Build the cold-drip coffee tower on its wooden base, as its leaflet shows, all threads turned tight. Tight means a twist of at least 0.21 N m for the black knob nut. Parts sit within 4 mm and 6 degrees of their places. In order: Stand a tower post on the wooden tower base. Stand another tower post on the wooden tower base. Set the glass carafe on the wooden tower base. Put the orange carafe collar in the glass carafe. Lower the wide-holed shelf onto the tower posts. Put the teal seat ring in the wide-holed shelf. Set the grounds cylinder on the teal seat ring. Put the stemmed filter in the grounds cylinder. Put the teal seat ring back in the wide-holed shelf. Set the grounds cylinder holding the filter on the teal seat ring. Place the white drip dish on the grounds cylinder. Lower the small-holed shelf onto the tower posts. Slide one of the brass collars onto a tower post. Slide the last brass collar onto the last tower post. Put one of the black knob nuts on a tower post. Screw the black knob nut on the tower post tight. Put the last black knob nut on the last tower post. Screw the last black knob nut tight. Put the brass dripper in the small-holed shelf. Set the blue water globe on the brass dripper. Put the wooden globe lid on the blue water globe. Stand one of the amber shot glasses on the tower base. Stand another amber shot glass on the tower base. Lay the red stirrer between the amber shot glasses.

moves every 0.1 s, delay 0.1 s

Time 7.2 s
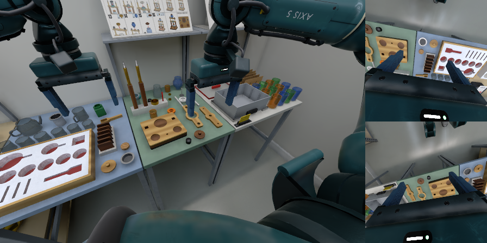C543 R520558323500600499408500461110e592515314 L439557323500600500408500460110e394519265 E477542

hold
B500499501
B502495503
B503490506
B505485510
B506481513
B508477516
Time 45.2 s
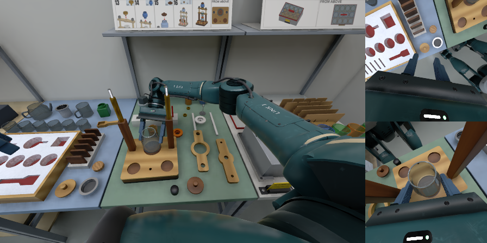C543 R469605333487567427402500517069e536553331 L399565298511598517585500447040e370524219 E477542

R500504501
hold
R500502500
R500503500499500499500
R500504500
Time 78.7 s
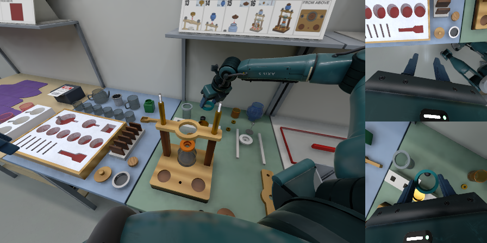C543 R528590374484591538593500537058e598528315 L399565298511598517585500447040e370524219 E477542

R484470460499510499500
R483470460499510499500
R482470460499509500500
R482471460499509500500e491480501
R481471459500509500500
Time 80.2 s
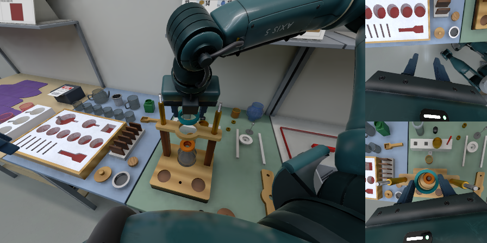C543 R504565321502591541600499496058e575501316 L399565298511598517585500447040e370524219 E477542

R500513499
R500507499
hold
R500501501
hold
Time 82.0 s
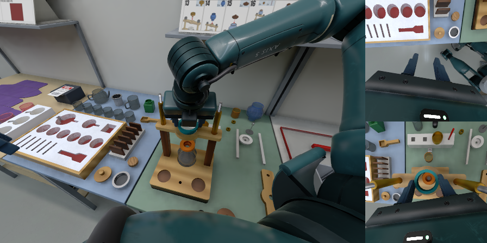C543 R505571322502592540600500495058e574504319 L399565298511598517585500447040e370524219 E477542

R500505500
R500504500
hold
hold
R500501500500500500513
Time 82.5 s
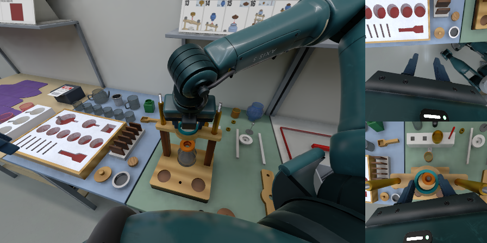C543 R505573322502591540600500495058e573504319 L399565298511598517585500447040e370524219 E477542

hold
R500501500
hold
hold
R500498500
R500492500
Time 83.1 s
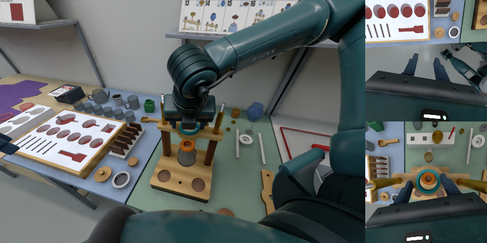C543 R505572322502591540600500495071e573504319 L399565298511598517585500447040e370524219 E477542

R500482502499500500500
R501472504498501500500
R505471511497501500500e514494490
R510476519497500500500
R517483528496500500500
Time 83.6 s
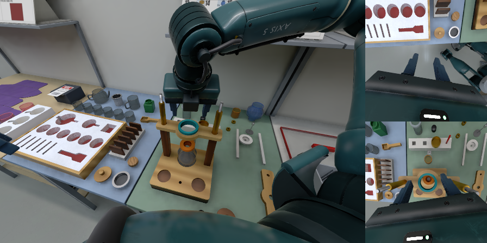C543 R508559328502593536600500495071e579502315 L399565298511598517585500447040e370524219 E477542

R523488536496500500500
R524492537496500500500
R520494533497500500500
R514500526497500500500
R510511520497500500500
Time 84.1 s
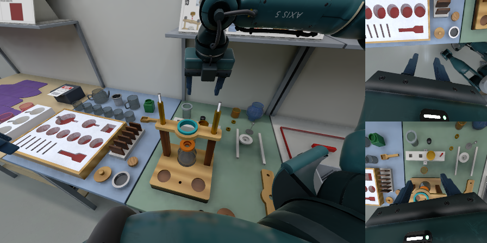C543 R517556343501596529600500495071e590510314 L399565298511598517585500447040e370524219 E477542

R507526515497500500500
R504539510497500500500e503513505
R503545505496500500500e501512505
R502543502496500500500
R501534501
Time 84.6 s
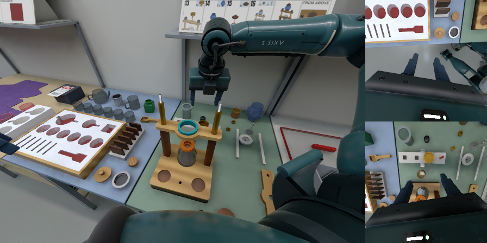C543 R520576348501598522600500495071e591517317 L399565298511598517585500447040e370524219 E477542

R500522500499500500500
R500511499499500501500
R500504499
R500501500
hold
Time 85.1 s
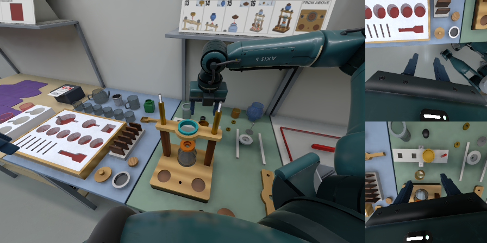C543 R520582348501598521600500495071e591520317 L399565298511598517585500447040e370524219 E477542

hold
B500500496
B500500487
B500500475
B500500462
B500500451
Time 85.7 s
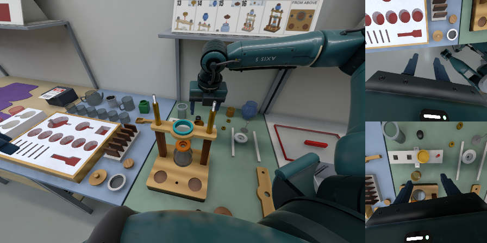C543 R520582348501598521600500495071e591519317 L399565298511598517585500447040e370524219 E477542

B500500442
B500500434
B500500428
B499500424
B499500422
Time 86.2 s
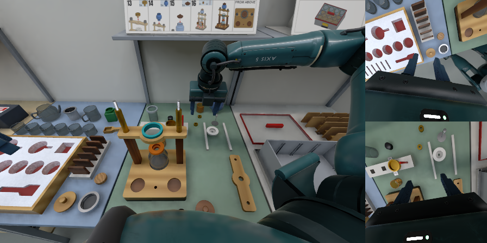C543 R520582348501598521600500495071e588519320 L399565298511598517585500447040e370524215 E477542

B500500423
B500500426
B500500432
B500500439
B500500447
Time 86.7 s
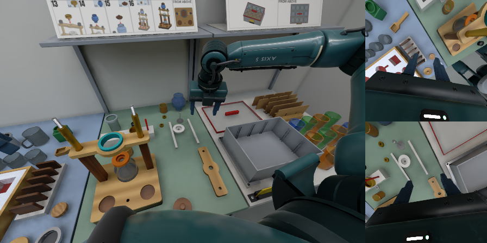C543 R520582348501598521600501495071e589520319 L399565298511598517585500447040e370524216 E477542

B500500457
B500500469
B500500482
hold
hold
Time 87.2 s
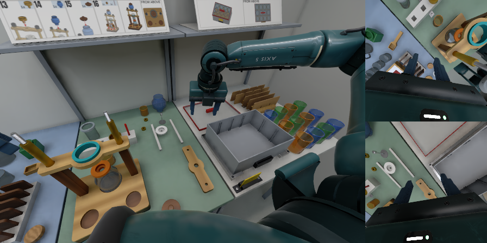C543 R520582348501598521600500495071e591520317 L399565298510598517585500447040e370524219 E477542

L498496501 B500500500
L494494502500499500500
L485497506
L477505509500498500500
L477515513500497500500
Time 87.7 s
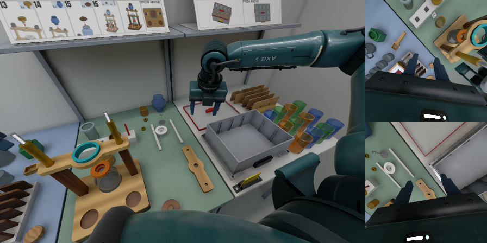C543 R520582348501598521600500495071e591519317 L392565301510598517586500449040e370524219 E477542

L482523516500497500534
L493532521500497500500
L504539525500495500500
L512541526500494500500
L516540527501494501500e506506527
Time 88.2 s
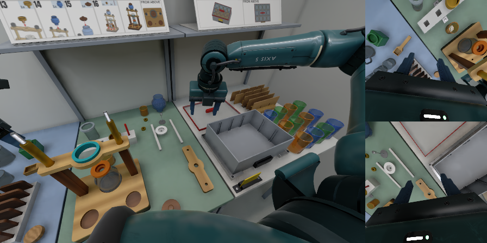C543 R520582348501598521600500495071e591519317 L391582312509598517590499455068e371529229 E477542

L517537529501493501500
L515533534501492500500
L511526540501492500500
L507518545501491500500
L501506549500490500500
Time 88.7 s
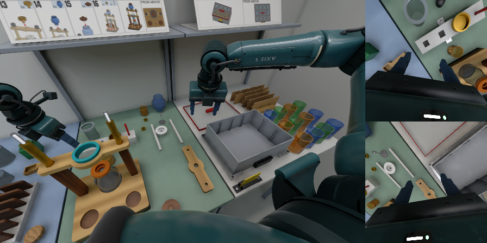C543 R520582348501598521600500495071e591519317 L398598334506598519596500471074e378533249 E477542

L496498550500490500500
L494494546501491500500
L494496540501491500500
L495500527501493500500
L497504515501496501500
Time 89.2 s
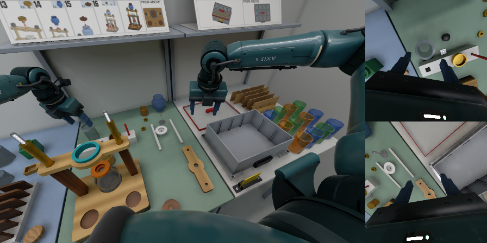C543 R520582348501598521600500495071e591519317 L395597354504598520599499485074e393537268 E477542

L498503506
hold
hold
L500500500
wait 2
L500503501
L500508501
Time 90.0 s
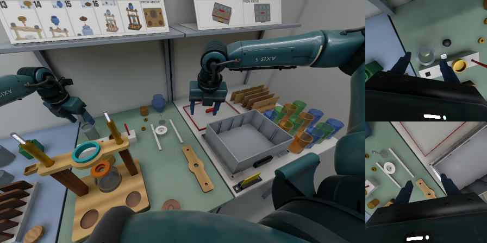C543 R520582348501598521600500495071e591519317 L395598355503598521599500486074e394538269 E477542

L500513501
L500515500
L500513500
L500509500
L500504500
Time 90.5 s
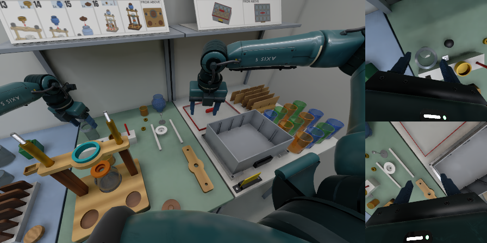C543 R520582348501598521600500495071e591519317 L395605355503598520599500486074e395541270 E477542

hold
hold
L500500501500500500473
hold
L501500500
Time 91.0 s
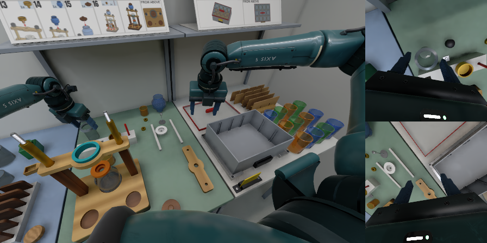C543 R520582348501598521600500495071e591519317 L395605355503598521599500486069e395541270 E477542

hold
hold
hold
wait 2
L500494500
L500486500
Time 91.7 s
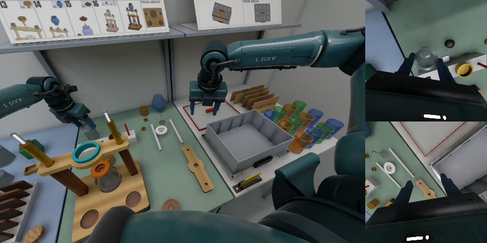C543 R520582348501598521600500495071e591519317 L395604355503598521599500486056e395541269 E477542

L500478500501500500500
L500475500502500500500
L500477499507500503500
L502482498513501506500e478483476
L503486497516501507500e477483472
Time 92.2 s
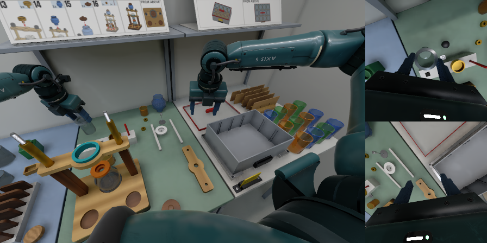C543 R520582348501598521600500495071e591520317 L396593355498595531599507486056e389534263 E477542

L504487496517501507500
L505488496517501507500
L506487495517502507500
L508485493516502507500
L510482489514502507500
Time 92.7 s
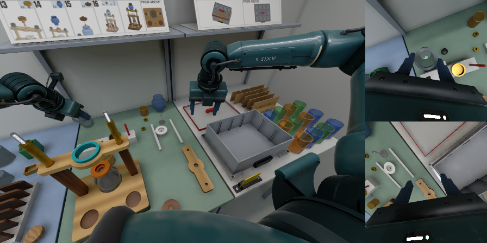C543 R520582348501598521600500495071e591520317 L399586352487580559596524488056e380528251 E477542

L516476482509503506500
L521471475502504504500
L524468470496505501500e497479483
L526468467492506500500e500476485
L526467465489506499500
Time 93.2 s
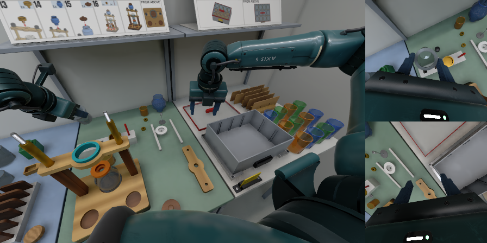C543 R520582348501598521600500495071e591520317 L410571339488577563594530481056e377519241 E477542

L527467465486507498500
L527468464484508497500
L528469464483508496500
L529473462483508495500
L530478461483508495500e507485498
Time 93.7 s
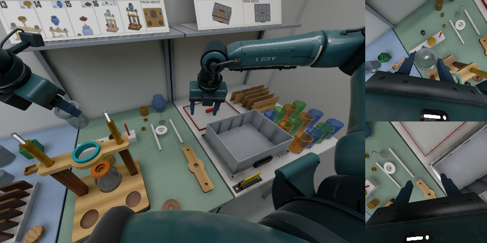C543 R520582348501598521600500495071e591520317 L424554319500591541591517463056e379510237 E477542

L530481460484509495500e507486499
L529483462485509495500
L524491468489508496500
L518498477492506497500
L510504487
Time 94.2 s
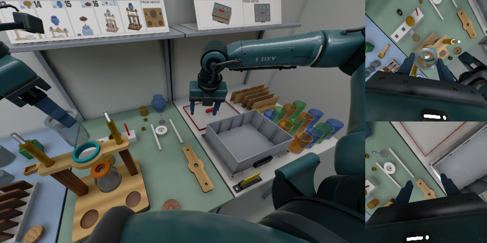C543 R520582348501598521600500495071e591519317 L438548302510598520586501449056e381506237 E477542

L504508495498502499500
L501507499
hold
hold
L500500500
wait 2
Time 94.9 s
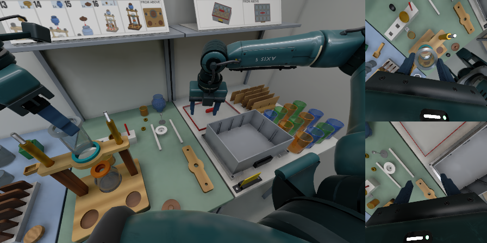C543 R520582348501598521600500495071e591519317 L439551300511598518585500447056e381507237 E477542

L501501500
L502503499
L502504499500500501500
L501503499
L501502499
L500503500
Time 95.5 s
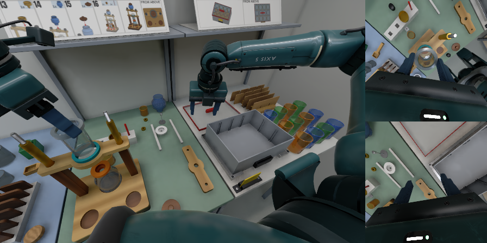C543 R520582348501598521600500495071e591519317 L439552300510598518585501447056e381507237 E477542

L500504500
L500505500
L500505500
hold
hold
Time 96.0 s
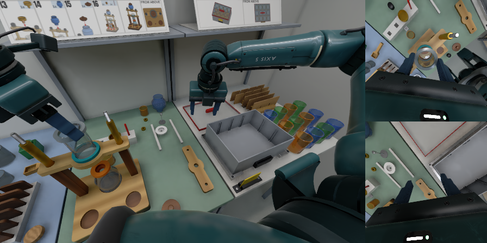C543 R520582348501598521600500495071e591519317 L439555300510598518585501447056e381508238 E477542

hold
L500506500
L500514500
L500520500
L500522500e498505501
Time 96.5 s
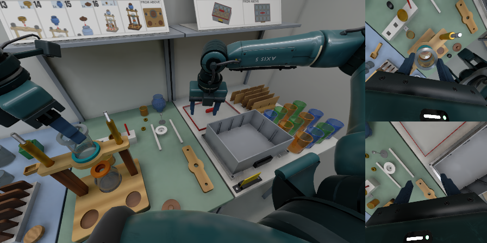C543 R520582348501598521600500495071e591519317 L439559300510598518585501447056e380510238 E477542

L500522500
L500519500
L500515500
L500511499
L500508500
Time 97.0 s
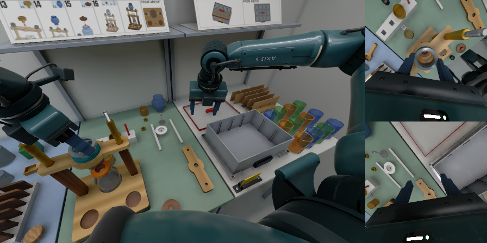C543 R520582348501598521600500495071e591519317 L439569300510598518585501447056e379513239 E477542

L500505500
hold
hold
L500500500
hold
L500500500500500500512
